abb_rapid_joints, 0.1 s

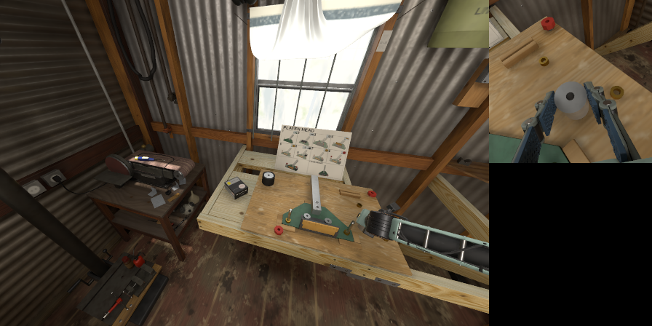R joints 52 66 65 119 -135 55 -77, 646 -53 67, 71 -15 -69, -21 -98 0, 48. Torso joints 413. Base. Camera -5 181 689, 69 43 -58, 53 -85 0
MoveAbsJ [52.4,66.4,65.1,118.6,-134.8,54.6,-77.0], vmax, fine, tool0;
g_MoveTo 48.3;
Set_torso [412.8];
Set_base [0.0,0.0,0.0];

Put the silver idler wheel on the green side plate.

MoveAbsJ [52.9,64.3,66.4,119.5,-133.0,53.7,-77.7], vmax, fine, tool0;
g_MoveTo 38.4;
Set_base [0.1,0.0,0.0];
